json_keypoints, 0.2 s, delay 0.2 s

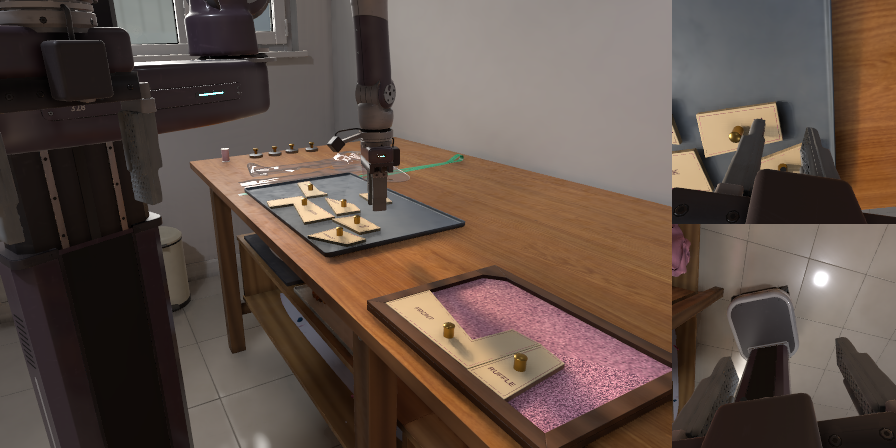R 303 -173 277, 0 0 -100, 0 -100 0, 94. L 123 489 74, 2 0 -100, 72 -69 1, 36. Base. Camera 671 -324 380, -59 73 -34, 78 62 -3
{"right": {"points": [303.1, -172.9, 396.7, 302.9, -115.9, 276.7, 302.9, -229.9, 276.7]}, "left": {"points": [121.3, 489.3, 194.4, 143.3, 470.1, 74.7, 102.9, 508.8, 74.1]}, "base": [0.0, 0.0, 0.000]}

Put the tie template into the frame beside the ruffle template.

{"right": {"points": [302.7, -172.7, 396.6, 302.6, -115.9, 276.5, 302.6, -229.9, 276.6]}, "left": {"points": [89.2, 503.6, 176.4, 111.0, 486.5, 56.3, 68.4, 522.7, 56.4]}, "base": [0.1, 0.0, 0.000]}
